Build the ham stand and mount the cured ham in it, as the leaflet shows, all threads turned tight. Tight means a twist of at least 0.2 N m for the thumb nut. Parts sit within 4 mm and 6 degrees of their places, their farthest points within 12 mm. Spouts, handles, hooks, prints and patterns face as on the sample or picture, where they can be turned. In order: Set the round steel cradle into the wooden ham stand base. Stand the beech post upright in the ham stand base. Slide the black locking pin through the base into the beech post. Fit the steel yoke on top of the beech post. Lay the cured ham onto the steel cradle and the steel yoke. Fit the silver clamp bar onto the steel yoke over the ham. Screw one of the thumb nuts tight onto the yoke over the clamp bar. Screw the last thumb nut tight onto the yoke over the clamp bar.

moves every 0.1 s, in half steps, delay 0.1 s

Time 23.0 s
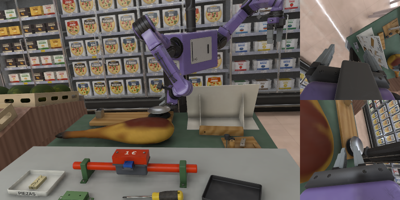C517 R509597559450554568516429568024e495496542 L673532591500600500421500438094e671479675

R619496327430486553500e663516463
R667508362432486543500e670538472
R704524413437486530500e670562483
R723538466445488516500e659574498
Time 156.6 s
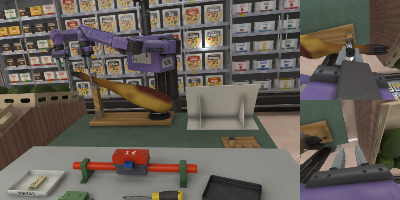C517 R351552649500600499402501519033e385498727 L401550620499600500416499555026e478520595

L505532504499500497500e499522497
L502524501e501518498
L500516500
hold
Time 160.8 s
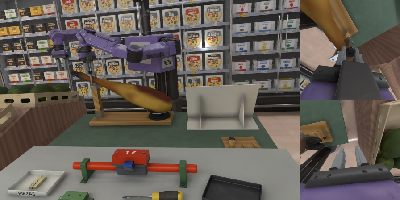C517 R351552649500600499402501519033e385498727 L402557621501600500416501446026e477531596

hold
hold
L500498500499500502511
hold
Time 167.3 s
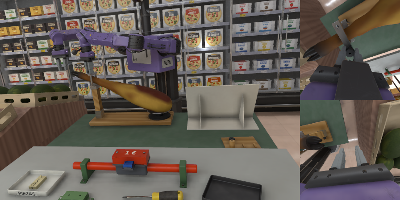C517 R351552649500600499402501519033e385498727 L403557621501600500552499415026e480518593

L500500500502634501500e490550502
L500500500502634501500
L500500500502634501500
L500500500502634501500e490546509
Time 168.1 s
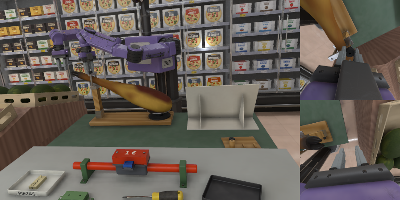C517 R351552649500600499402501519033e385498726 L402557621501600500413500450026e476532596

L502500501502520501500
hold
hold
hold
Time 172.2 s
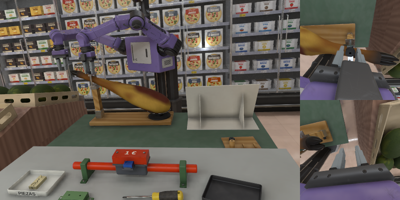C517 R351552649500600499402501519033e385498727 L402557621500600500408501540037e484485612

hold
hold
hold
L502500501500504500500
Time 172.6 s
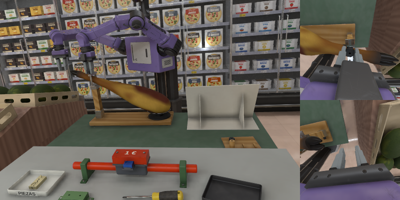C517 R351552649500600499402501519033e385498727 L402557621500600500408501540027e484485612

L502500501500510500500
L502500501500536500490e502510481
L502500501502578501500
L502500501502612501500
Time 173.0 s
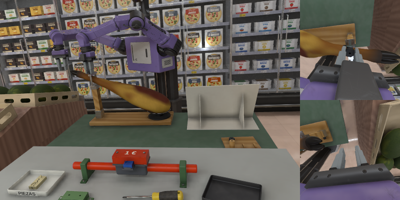C517 R351552649500600499402501519033e385498727 L402557621500600499419501558027e484487609

L503500499502630501500e500530459
L502500501500634500500
L500500500500634500500e497538462
L500500500499634502500
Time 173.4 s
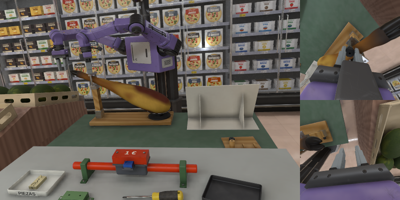C517 R351552649500600499402501519033e385498727 L402557621501600500487500599026e484492603

L501500498499634502500
L501500498499634502500e497540471
L500500500499632502500
L500500500499632502500e495544476
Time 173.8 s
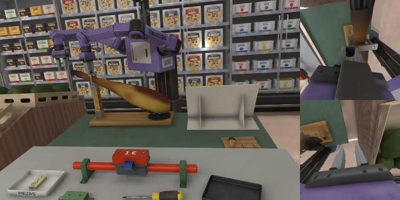C517 R351552649500600499402501519033e385498727 L402557621501600500564499577026e483500598

L500500500499634502500
L500500500501634503500e496544479
L500500500501634503500
L500500500500634504500e497546481
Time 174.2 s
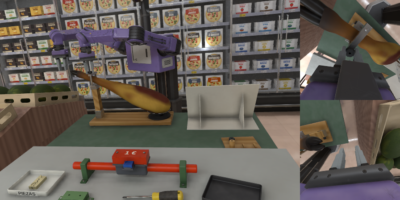C517 R351552649500600499402501519033e385498727 L402557621501600501599499514026e482505595

L500500500500634504500
L500500500501634503500e493546491
L500500500501634503500
L500500500501634503500e494550493
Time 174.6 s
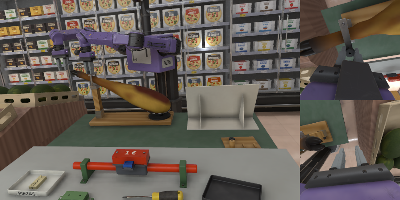C517 R351552649500600499402501519033e385498727 L402557621501600500570499429026e480515593

L500500500501634503500
L500500500501634503500e492550499
L500500500502634501500
L500500500502634501500e491552507
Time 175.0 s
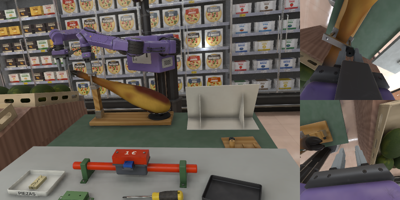C517 R351552649500600499402501519033e385498727 L402558621501600499494499400026e478523593

L500500500502634501500
L500500500502634501500
L500500500502634501500e493544512
L500500500502612501500
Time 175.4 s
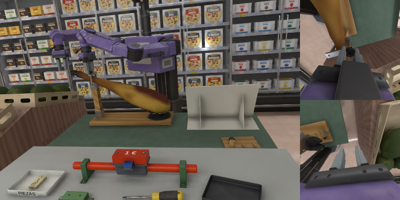C517 R351552649500600499402501519033e385499726 L402558621501600499429500430026e477529595

L500500500502574501500
L500500500502536501500
hold
hold
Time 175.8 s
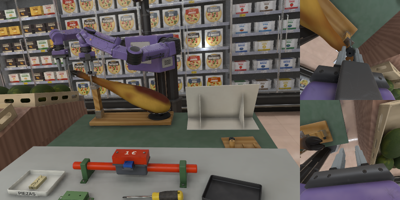C517 R351552649500600499402501519033e385498727 L402558621501600499406500467026e476534596

hold
L502500501502500501511
hold
hold
hold
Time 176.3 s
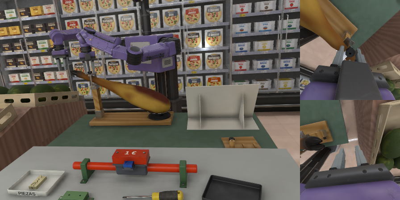C517 R351552649500600499402501519033e385498727 L402558621501600500406500467037e476534596

L500500500500496500500
L500500500500472500500
L500500500500444500500e502486494
L500498500500408500500
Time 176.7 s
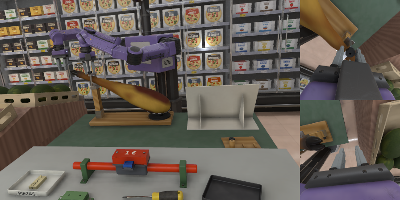C517 R351552649500600499402501519033e385498727 L402558621501600500407500463037e476533596

L500498500500386500500e507468488
L500500500500372500500
L500500500500368500500
L500500500499366502500e508456491
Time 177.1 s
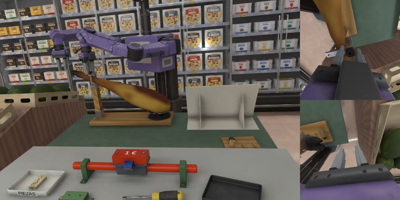C517 R351552649500600499402501519033e385498727 L402558621501600500448500415037e477528594

L502498501499366502500
L502498501500366500500e510458496
L501498498500366500500
L500500500500366500500e508460501
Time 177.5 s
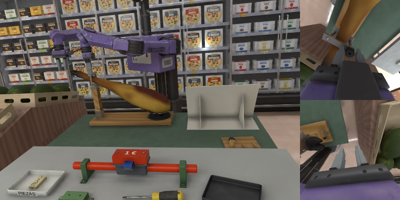C517 R351552649500600499402501519033e385498727 L402558621500600500528500404037e480519593

L500500500500366500500
L500500500500366500500e508458506
L500498500500366500500
L500498500500366500500e509460508
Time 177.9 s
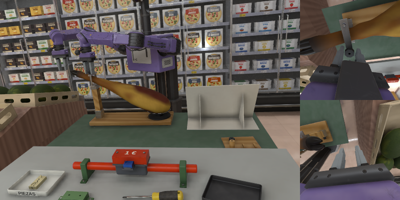C517 R351552649500600499402501519033e385498727 L402558621500600500594500467037e481509594

L502498501500366500500
L502500501500366500500e508462512
L500500500500368500500
L500500500500368500500
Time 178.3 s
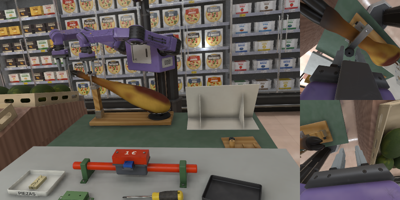C517 R351552649500600499402501519033e385498727 L402558621500600500588500548037e483502596

L500498500500366500500e508460523
L501498498500366500500
L502500501500366500500
L500500500500366500500e505464530
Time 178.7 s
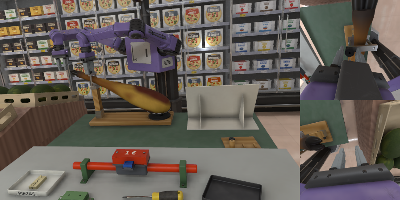C517 R351552649500600499402501519033e385498727 L402558621500600500534500594037e483496599

L500498500500366500500
L500498500500366500500
L501498498500370500500e502468536
L502500501500386500500
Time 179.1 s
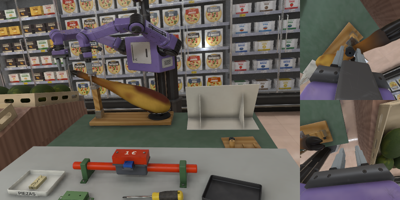C517 R351552649500600499402501519033e385498727 L402558621500600500444500583037e484488608

L502500501500408500500
L500500500500444500500
hold
L500500500500494500500
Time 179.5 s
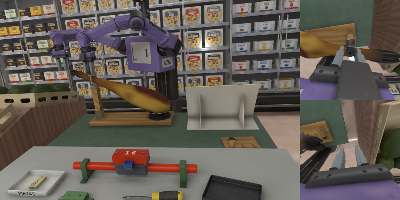C517 R351552649500600499402501519033e385498727 L402558621500600500410500544037e484486611

L500500500500500500483
hold
hold
hold
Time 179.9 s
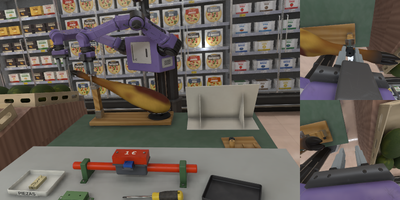C517 R351552649500600499402501519033e385498727 L402558621500600500410501543027e484486612

L503500499500504500500
L503500499500528500490e503508484
L503500499500556500500
L503500499500592500500
L503500499500614500500
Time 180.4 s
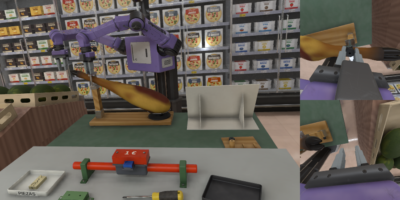C517 R351552649500600499402501519033e385498727 L402558621500600500421501562026e484487609

L500500500500628500500e500532463
L500500500500632500500
L501500498499634502500e499540461
L501500498499634502500
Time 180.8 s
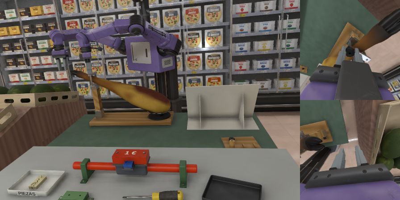C517 R351552649500600499402501519033e385498727 L402558621501600500499500600026e483494602

L501500498499634502500
L500500500499634502500e497542471
L500500500499634502500
L500500500501634503500
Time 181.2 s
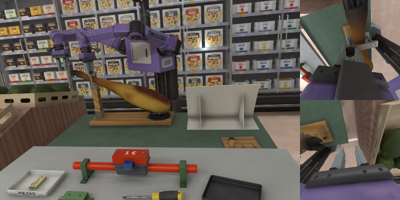C517 R351552649500600499402501519033e385498727 L402558621501600500573499568026e482501597

L500500500501634503500e496542479
L500500500500634504500
L500500500500634504500e497546481
L500500500500634504500
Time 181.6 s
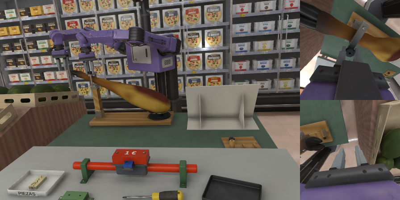C517 R351552649500600499402501519033e385498727 L402558621501600500600499502026e482507595

L500500500501634503500e494546489
L500500500501634503500
L500500500501634503500e495548491
L500500500501634503500
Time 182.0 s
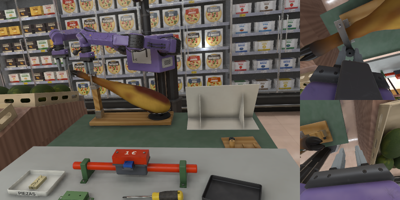C517 R351552649500600499402501519033e385498727 L402558621501600500560499420026e480516593

L500500500501634503500e489550500
L500500500502634501500
L500500500502634501500e491550505
L500500500502634501500
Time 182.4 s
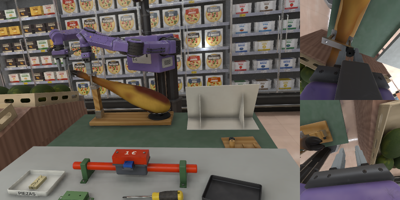C517 R351552649500600499402501519033e385498727 L402558621501600499481499402026e478524593

L500500500502634501500
L500500500502630501500e490546513
L500500500502614501500
L500500500502592501500
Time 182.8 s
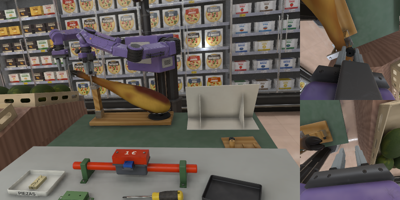C517 R351552649500600499402501519033e385498727 L402558621501600499417500445026e477532596

L502500501502556501500
L502500501502526501500
hold
hold
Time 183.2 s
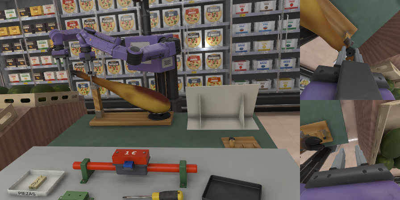C517 R351552649500600499402501519033e385498727 L402558621500600499405500467026e476534596

hold
L500500500502500501511
hold
hold
hold
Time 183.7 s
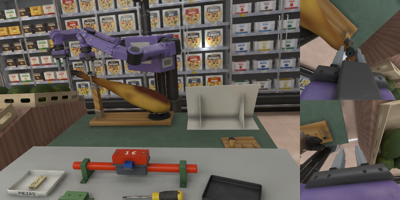C517 R351552649500600499402501519033e385498727 L402558621500600500405500467037e476534596

L502500501500484500500
L502500501500458500500
L502498501500426500500e504476491
L500498500500396500500
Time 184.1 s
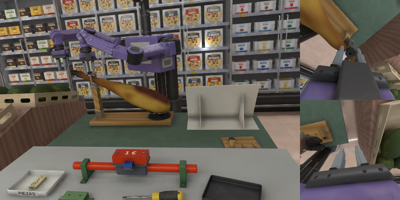C517 R351552649500600499402501519033e385498727 L402558621500600500409500458037e477533596

L500500500500378500500e507464490
L501500498500368500500
L500500500500366500500e514460488
L500498500500366500500
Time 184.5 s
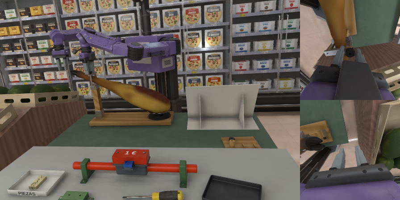C517 R351552649500600499402501519033e385498727 L402558621500600500467500406037e478525593

L500498500500366500500e511458494
L500498500500366500500
L502498501500366500500e509458499
L500500500500366500500
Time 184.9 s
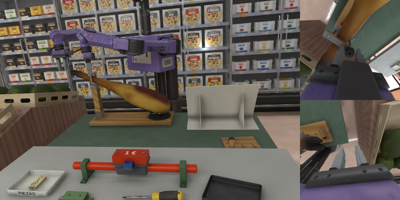C517 R351552649500600499402501519033e385498727 L402558621500600500539500408037e480518593

L500500500500366500500e509460504
L500498500500366500500
L501498498500368500500e508460508
L502498501500368500500
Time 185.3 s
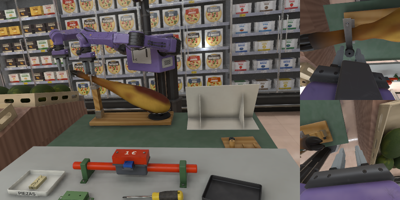C517 R351552649500600499402501519033e385498727 L402558621500600500594500467037e481511593

L502500501500366500500e508460512
L500500500500366500500
L500500500500366500500e505460519
L500498500500366500500
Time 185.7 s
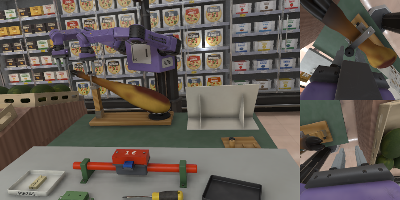C517 R351552649500600499402501519033e385498727 L402558621500600500588500547037e483503596

L500498500500366500500e505462524
L500500500500366500500
L500500500500368500500
L500500500500366500500e504464532
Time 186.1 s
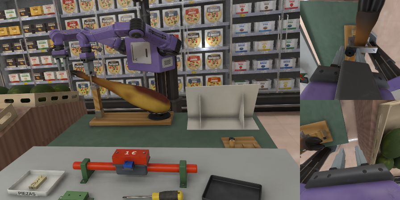C517 R351552649500600499402501519033e385498727 L402558621500600500514500599037e484494602

L503498499500366500500
L503500499500366500500
L501500498500378500500e501474533
L500500500500396500500
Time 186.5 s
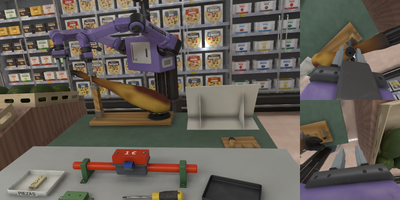C517 R351552649500600499402501519033e385498727 L402558621500600500436500577037e484487608

L500498500500426500500
L500498500500460500500
hold
hold
